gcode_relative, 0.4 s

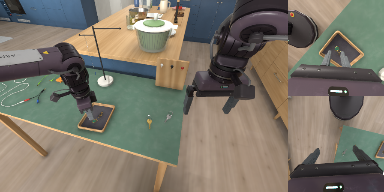R 400 -190 237, 0 0 -100, 0 100 0, 110. L 528 231 65, 0 0 -100, 92 39 0, 30. Base. Camera 138 -1 543, 73 -1 -69, -2 -100 0

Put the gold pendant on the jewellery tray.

T1 G91 G1 X-0.4 Y-0.1 Z0.1
T2 G91 G1 X-27.5 Y-11.8 Z59.8
